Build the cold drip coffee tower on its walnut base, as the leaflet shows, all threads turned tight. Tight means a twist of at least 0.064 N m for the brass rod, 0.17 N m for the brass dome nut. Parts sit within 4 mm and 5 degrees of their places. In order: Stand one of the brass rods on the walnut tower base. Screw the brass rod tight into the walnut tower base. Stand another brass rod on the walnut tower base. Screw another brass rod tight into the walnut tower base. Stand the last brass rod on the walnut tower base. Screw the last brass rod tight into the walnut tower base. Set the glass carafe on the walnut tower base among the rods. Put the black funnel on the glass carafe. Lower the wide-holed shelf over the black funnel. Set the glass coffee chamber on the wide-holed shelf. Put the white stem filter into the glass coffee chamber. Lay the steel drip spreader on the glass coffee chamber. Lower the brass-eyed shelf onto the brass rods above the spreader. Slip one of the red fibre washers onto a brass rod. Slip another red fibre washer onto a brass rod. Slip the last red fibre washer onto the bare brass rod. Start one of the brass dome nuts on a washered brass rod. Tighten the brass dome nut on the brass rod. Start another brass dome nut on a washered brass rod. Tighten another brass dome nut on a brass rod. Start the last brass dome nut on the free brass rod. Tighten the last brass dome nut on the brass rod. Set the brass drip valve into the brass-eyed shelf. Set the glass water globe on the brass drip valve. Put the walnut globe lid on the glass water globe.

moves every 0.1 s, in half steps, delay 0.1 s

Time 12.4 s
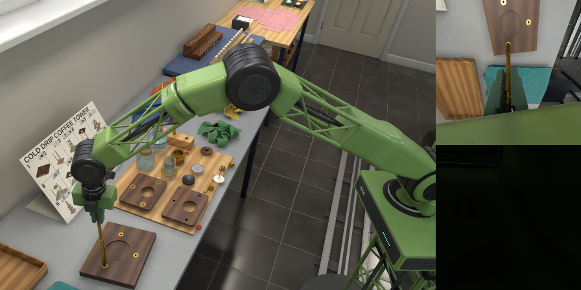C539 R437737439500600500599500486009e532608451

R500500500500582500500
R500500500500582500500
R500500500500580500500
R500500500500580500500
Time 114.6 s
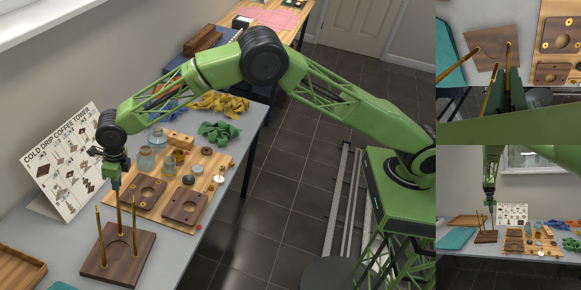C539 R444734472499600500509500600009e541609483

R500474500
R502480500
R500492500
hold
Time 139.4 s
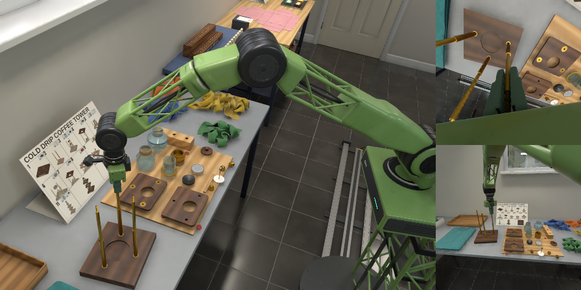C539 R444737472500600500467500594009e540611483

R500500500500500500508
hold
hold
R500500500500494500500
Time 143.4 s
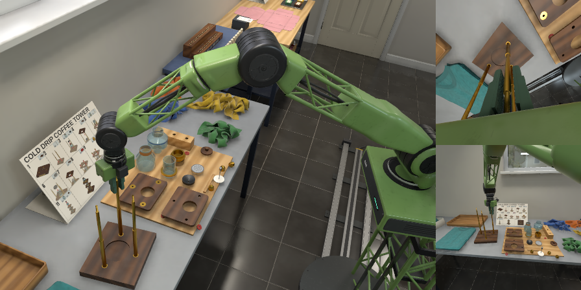C539 R444737472500600500564500577017e541610483

R500500500500420502500
R500498500500424502500
R500500500500452500500
hold
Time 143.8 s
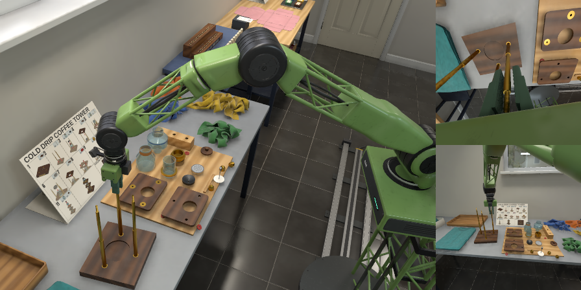C539 R444737472500600500513500599017e541610483

hold
R500498500500500500483
hold
hold
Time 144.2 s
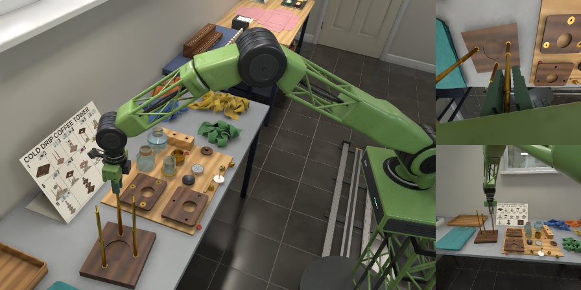C539 R444737472500600500510500600012e541610483

hold
R500500500500506500500
R500500500500534500500
R500500500500566500500
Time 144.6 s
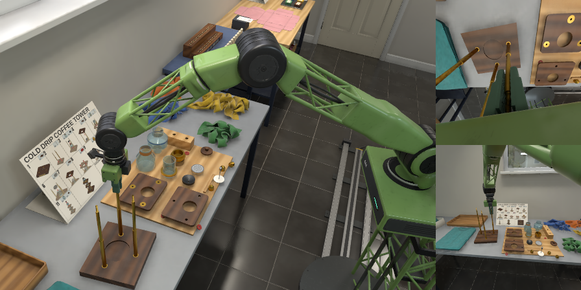C539 R444737472500600500515500599009e540611483

R500500500500580500500
R500500502500582500500
R500500502500580500500
R500500502500580500500
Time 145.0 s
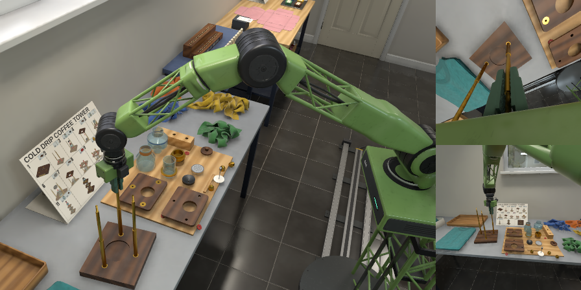C539 R444737472500600500567500574009e540611483

R500500500500582500500
R502500500500582500500
R502500502500582500500
R502500502500582500500
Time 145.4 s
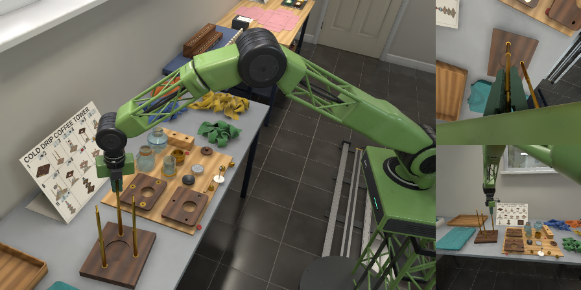C539 R444737472500600500596500529009e541610483

R502500502500580500500
R502500502500580500500
R502500502500582500500
R502500502500582500500
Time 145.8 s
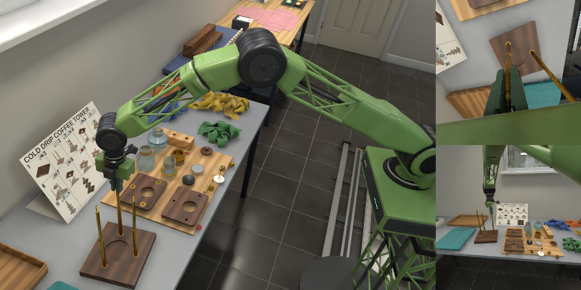C539 R444737472500600500592500462009e541610483

R502500502500582500500
R502500502500582500500
R502500502500580500500
R502500502500580500500
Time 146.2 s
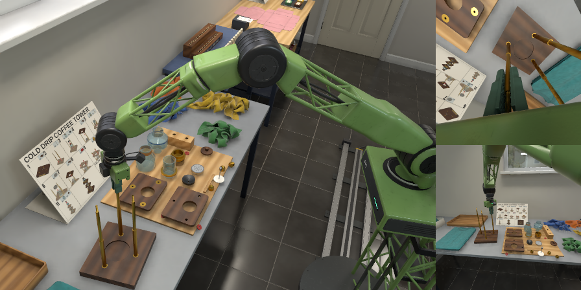C539 R444737472500600500553500415009e540610483

R502500502500582500500
R502500500500582500500
R502500500500582500500
R502500500500582500500
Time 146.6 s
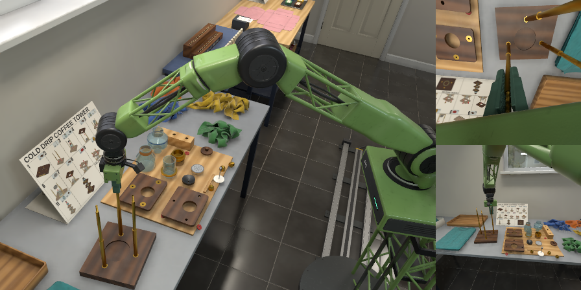C539 R444737472500600500494500400009e540610483

R502500502500580500500
R502500500500580500500
R502500500500582500500
R502500500498582500500
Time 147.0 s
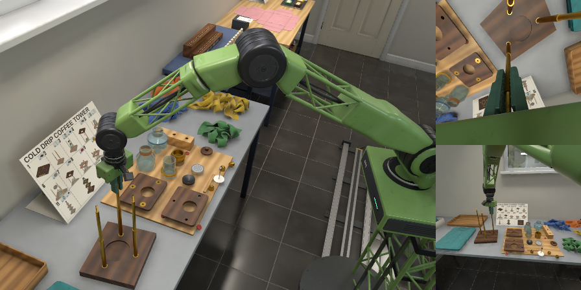C539 R444737472500600500438500422009e540611483

R502500500500582500500
R502500500500580500500
R502500500498580500500
R502500500498582500500
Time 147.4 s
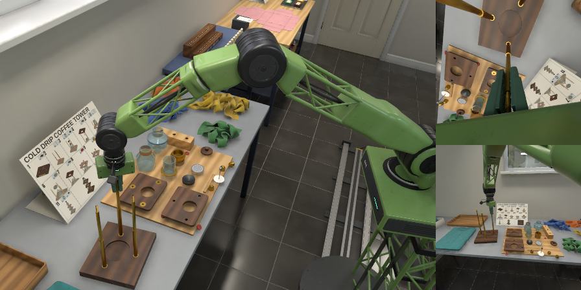C539 R444737472500600500404500472009e540611483

R502500500500582500500
R502500500500582500500
R502500500498582500500
R500500500500580500500
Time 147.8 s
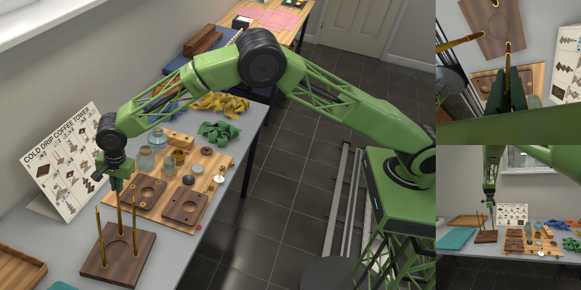C539 R444737472500600500406500533009e540611483

R500500500500580500500
R500500500500582500500
R500500500500582500500
R500500500500576500500
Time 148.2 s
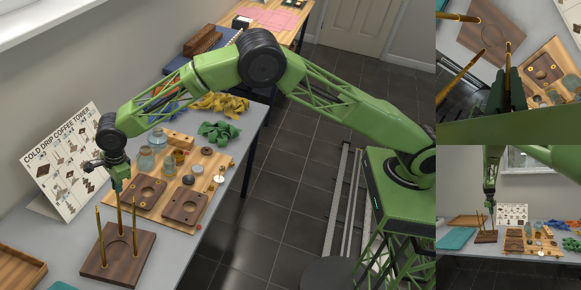C539 R444737472500600500442500581009e540611483

R500500500500546500500
R500500500500516500500
hold
hold
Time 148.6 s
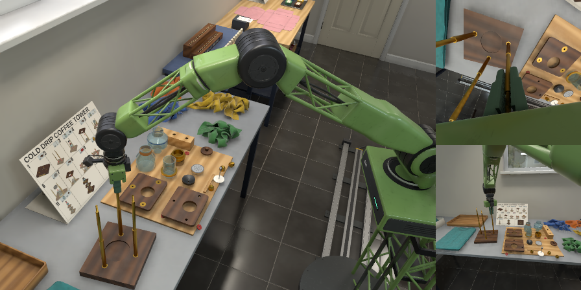C539 R444737472500600500467500594009e540611483

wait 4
R500502500
hold
hold
R500502500500500500510
R500502500500500500508
hold
hold
R500498500500482500500
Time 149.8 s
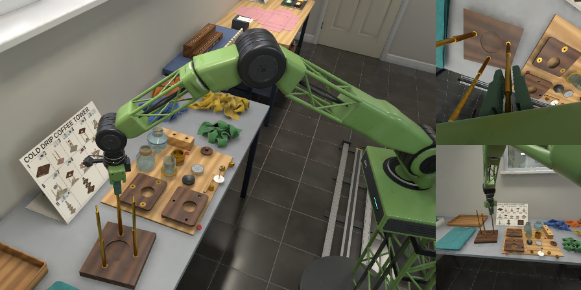C539 R444738472500600500467500594017e540611483

R500500500500450500500
R500500500500426500500
R500500500500418500500
R500500500500418500500
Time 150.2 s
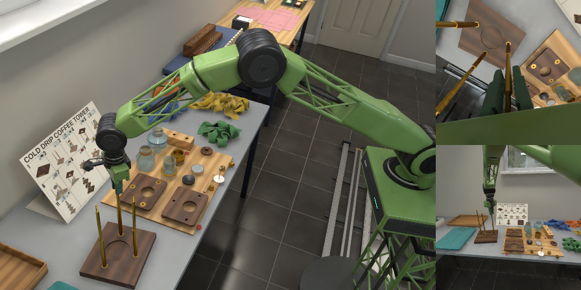C539 R444738472500600500438500579017e540611483

R500500500500418500500
R500500500498418500500
R500500500498418500500
R500500500500418500500
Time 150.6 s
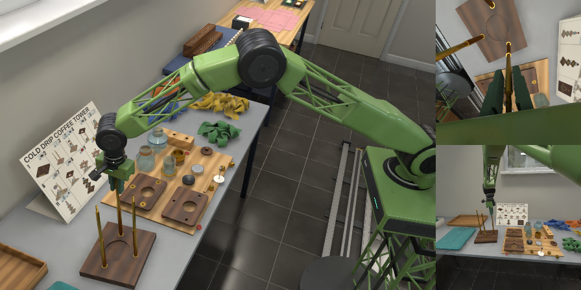C539 R444738472500600500404500528017e540611483

R500500500500418500500
R500500500500420500500
R500500502500420502500
R500500500500418502500
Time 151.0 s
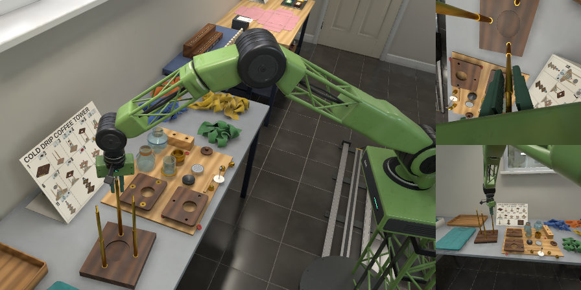C539 R444738472500600500403500475017e540611483

R500498500500418500500
R500500500500418500500
R500500500500418500500
R500500500500418500500
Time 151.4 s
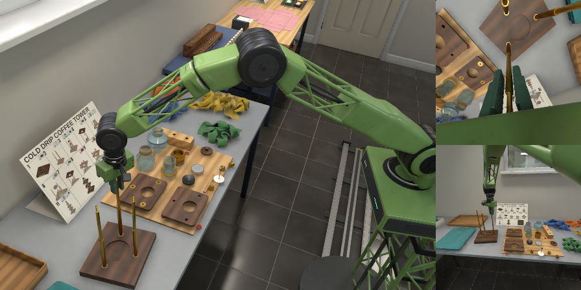C539 R444738472500600500442500419017e540610483

R500500500500418500500
R500500500500438500500
R500500500500470500500
hold
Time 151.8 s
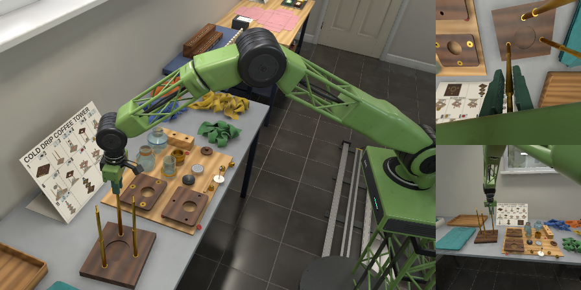C539 R444738472500600500494500400017e540611483

hold
R500498500500500500483
hold
R500500500
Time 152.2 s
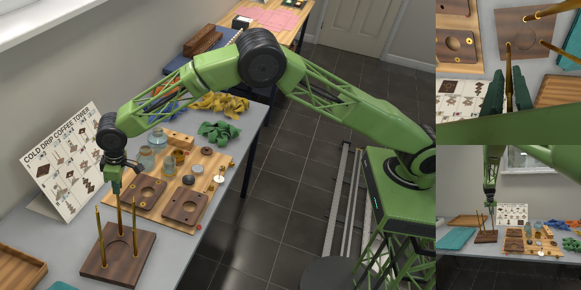C539 R444738472500600500498500400015e540611483

hold
hold
hold
R500500500500520500500
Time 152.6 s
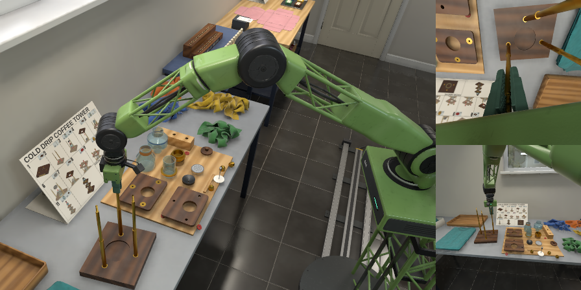C539 R444738472500600500498500400009e540611483

R500500500500552500500
R500500500500574500500
R500500502500580500500
R500500502500582500500
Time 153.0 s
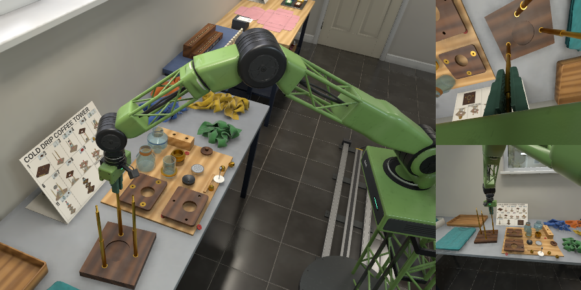C539 R444738472500600500466500406009e540611483

R500500502500582500500
R500500502500582500500
R500500502500582500500
R500500502500582500500
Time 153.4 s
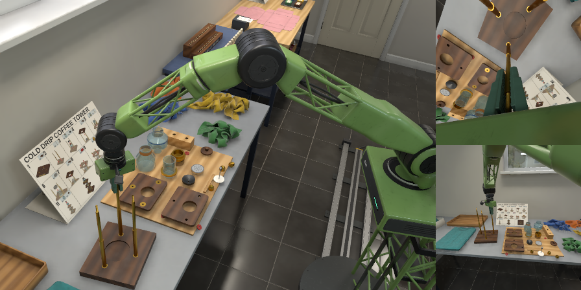C539 R444738472500600500413500450009e540611483

R502500502500582500500
R502500502500582500500
R502500502500582500500
R502500502500582500500
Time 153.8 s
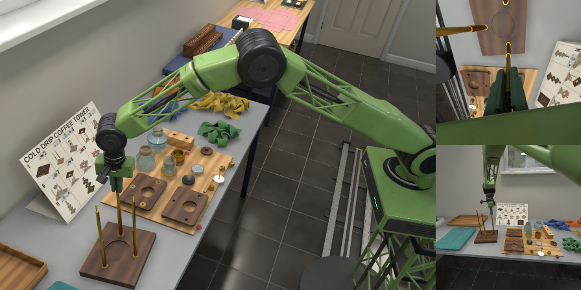C539 R444738472500600500400500509009e540611483

R502500502500582500500
R502500500500582500500
R500500500500582500500
R500500500500582500500
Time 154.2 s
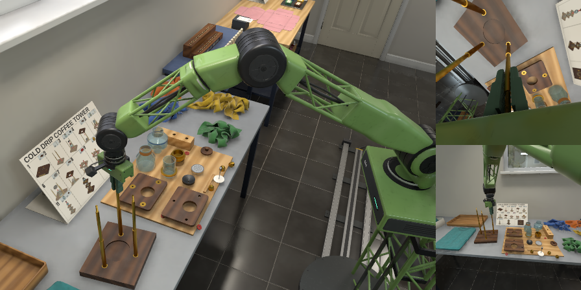C539 R444738472500600500424500565010e540611483

R500500500500582500500
R500500500500564500500
R500500500500532500500
hold
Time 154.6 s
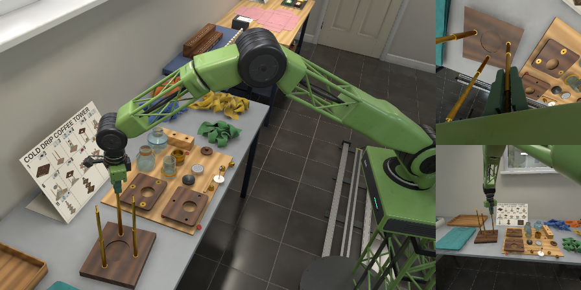C539 R444738472500600500465500594010e540611483

hold
R500500500500500500513
hold
hold
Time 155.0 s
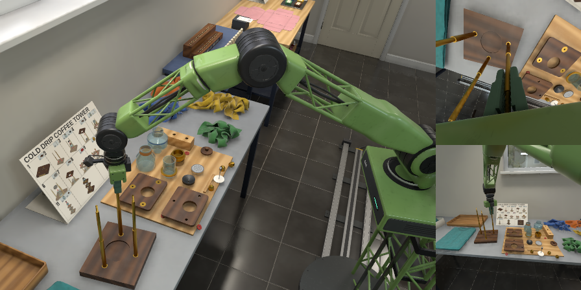C539 R444738472500600500467500594009e541610483

hold
hold
hold
R500484500
R500462500
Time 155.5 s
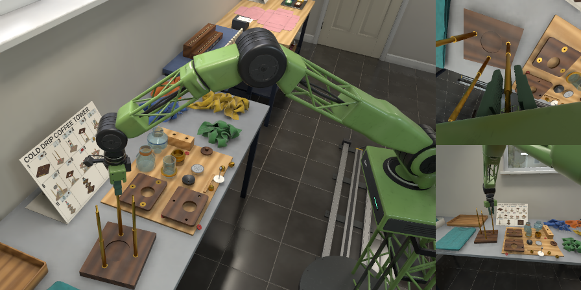C539 R444737472500600500467500594023e541610483

R500432500
R502416502
R505422510500498500500
R512444525500494500500
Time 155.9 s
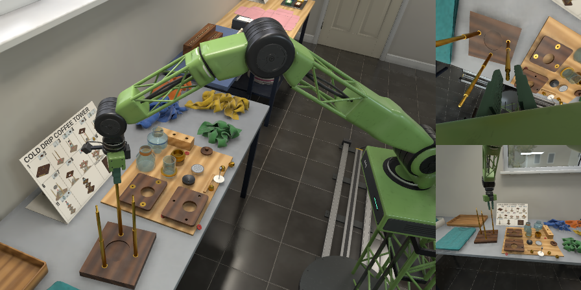C539 R444725472500600500467500594023e544603484

R522482552500488498500
R534512577500482498540
R543536595500478500540
R546548604500476500540
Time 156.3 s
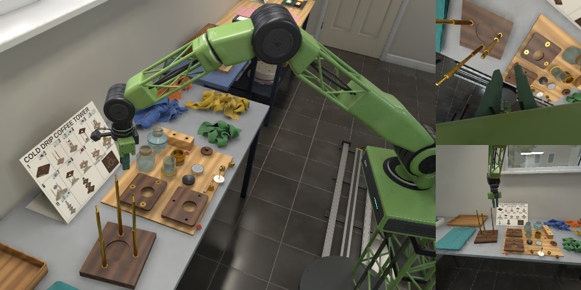C539 R450720485500600500457500590026e548596490

R544554608500474500537
R538558611500474500500
R532556613500474500500
R522556614500474500500
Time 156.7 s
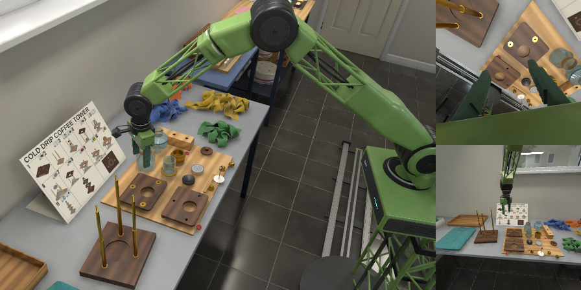C539 R459732509500600500440500580069e549594504

R509558615500474500500
R501558616500474500500
R489556616502474500500
R479556615502474500500
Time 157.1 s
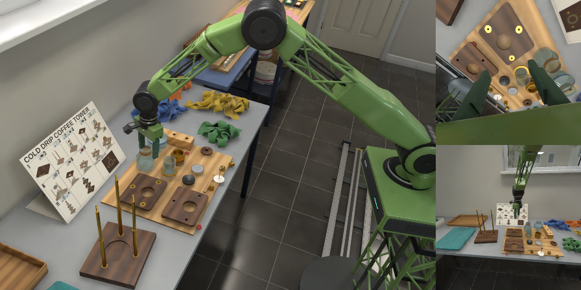C539 R461745534500600499425500567069e546601520

R475556614500474500500
R471556614500476500500
R472554604502478500500
R475552588502480500500
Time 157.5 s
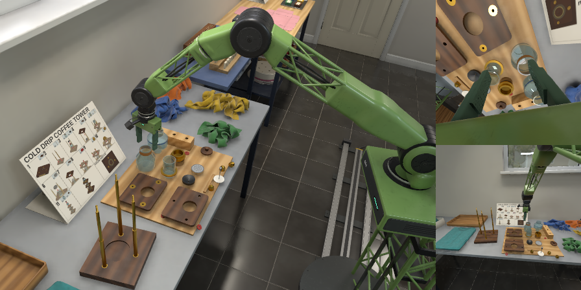C539 R455757559501600500414501551069e541616537

R486542557500486500500
R492532525500494502500
R498516506
hold
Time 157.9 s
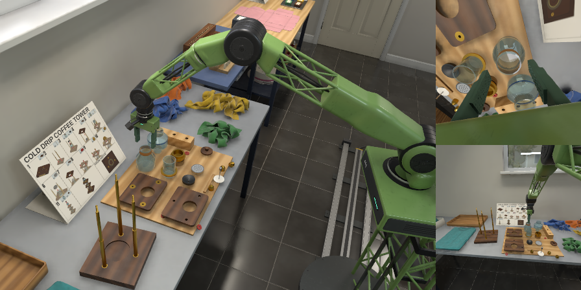C539 R452765569500600500410500544069e538627545

hold
R500500500
R500504500
R500520500
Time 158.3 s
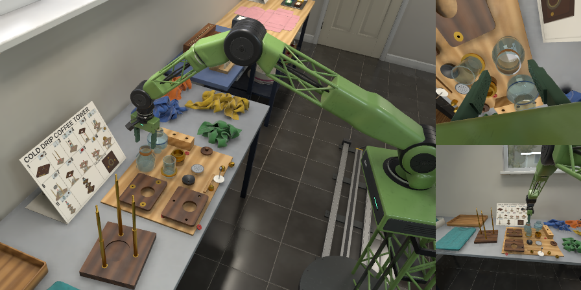C539 R452765569500600500410500544069e538628545

R500538500500498500500
R500546500
R500542500
R500524500
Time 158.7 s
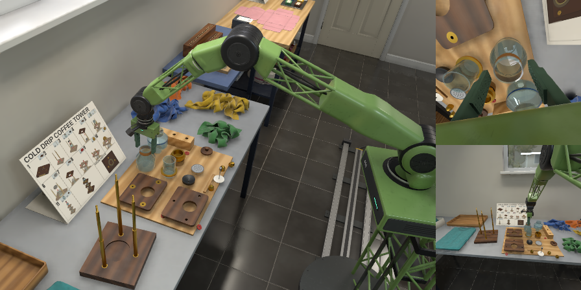C539 R453773569500600500410500543069e536632546

R500510500
hold
R500500500500500500460
R500500500500500500460
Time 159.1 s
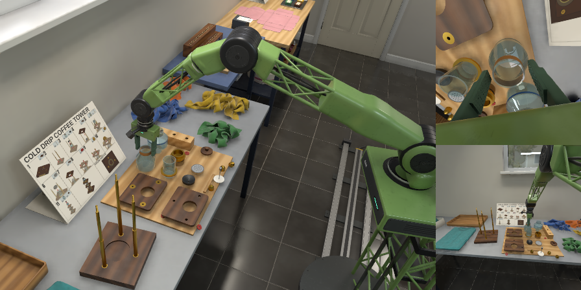C539 R453775569500600500410500543068e536635546

R500500500500500500460
R500498500500500500460
R500500500500500500490
R500498500500500500490
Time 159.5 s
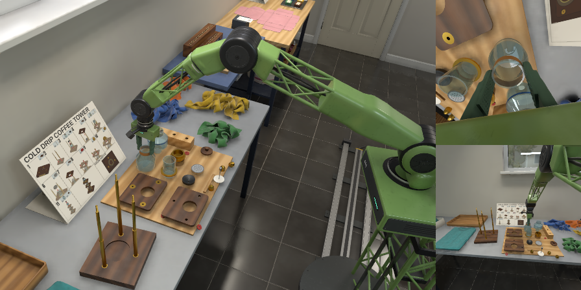C539 R453776569500600500410500543051e536635546

R500498500500500500490
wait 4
R500482500
R500462500
R500432500
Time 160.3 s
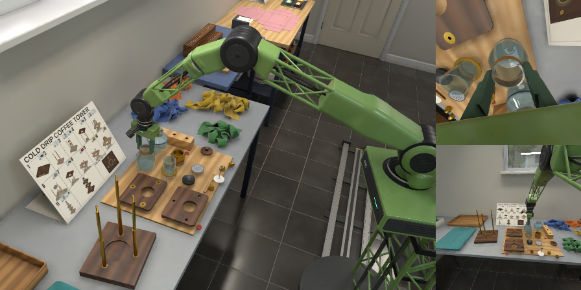C539 R452773569500600500410500543051e536634546

R500412500
R500396500
R502396500
R500398498
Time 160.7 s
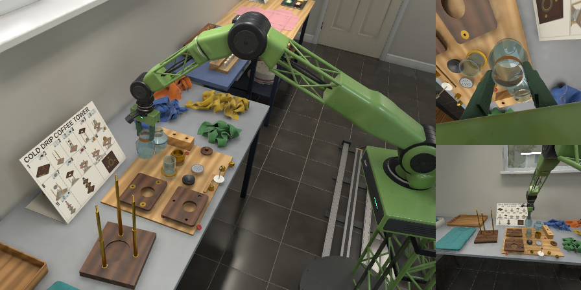C539 R452754569500600500410500543051e540622545

R498398496
R499398484500496500500
R498404470500492498500
R496414450500488498500
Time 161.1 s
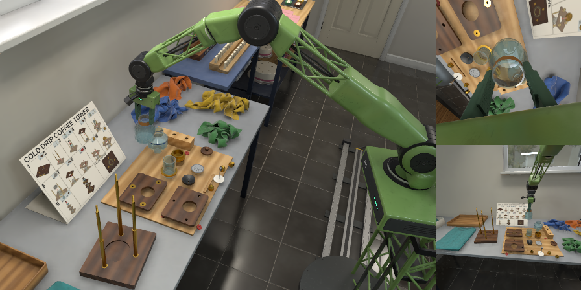C539 R452734568500600500409500542051e546608542

R493426431500482500500
R493438409500478500500
R492446395500474500500
R493454385500472500500
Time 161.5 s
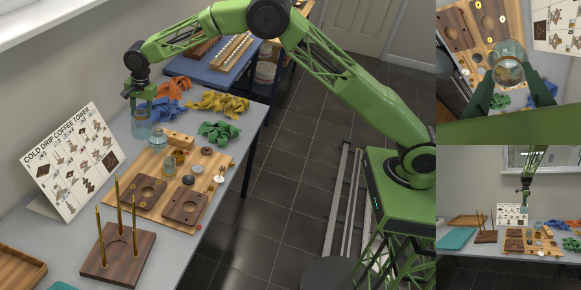C539 R451718554500600500405500530051e550598532

R493452381500472500500
R491450379500472500500
R489452381500472500500
R491452381498470500500
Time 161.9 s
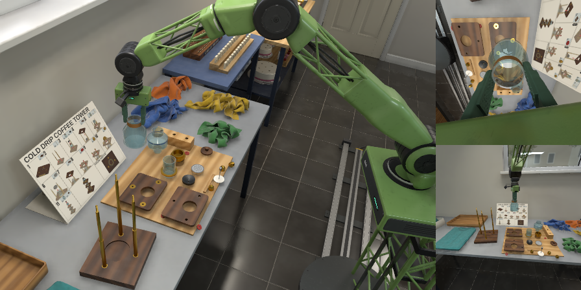C539 R449706525500600501400500506051e552591516

R493452381498470500500
R493452381500472500500
R491452381500472500500
R491450381500470500500
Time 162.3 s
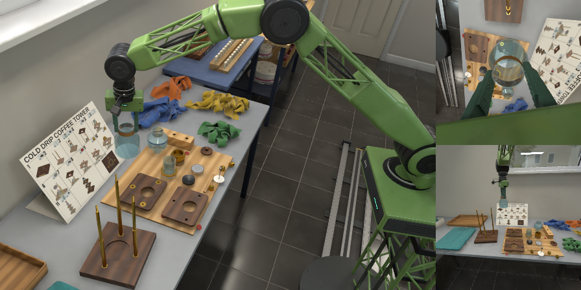C539 R447696499500600500401500484051e554587501

R491452381500470500500
R491452381498472500500
R491458383498472500500
R492484393500474500500
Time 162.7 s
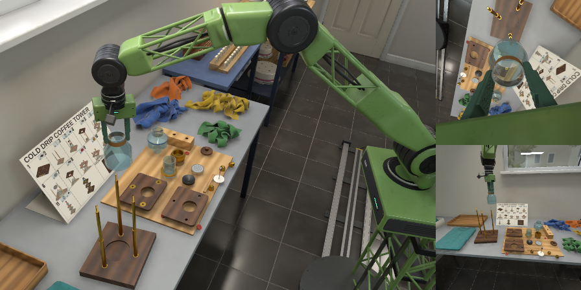C539 R446685472500600500407500463051e555586487

R493514407500478500500
R497554438500484500500
R496586468
R499602488498498500500
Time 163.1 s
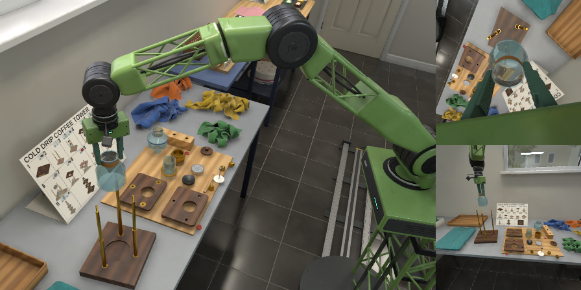C539 R445692455500600501414501450051e553591476

R500602496
R500602500
R500602500
R500602502
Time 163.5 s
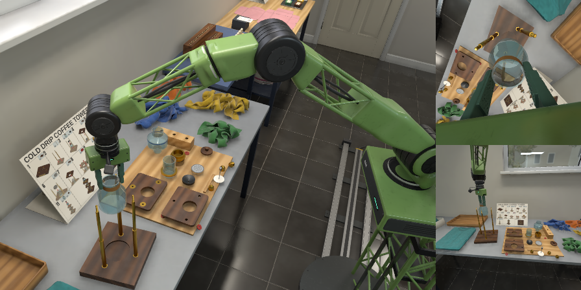C539 R444711454500600500414500449051e548600474

R502600502
R500602500
R500602500
R500602500
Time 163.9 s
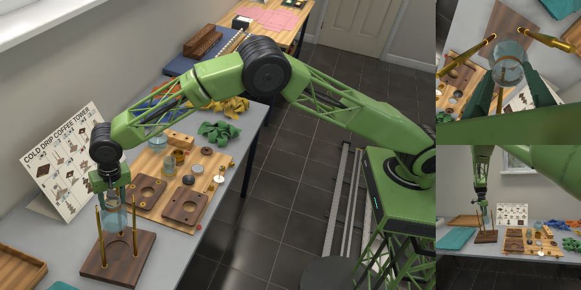C539 R444737454501600500414500449051e542611473

R502600500
R500598500
R500592500
R500572500
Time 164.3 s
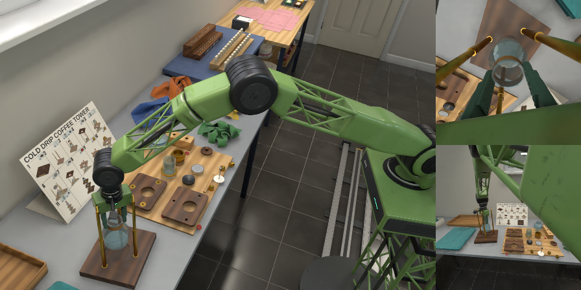C539 R444759454501600500414500449051e536624472

R500546500
R502520500
hold
hold
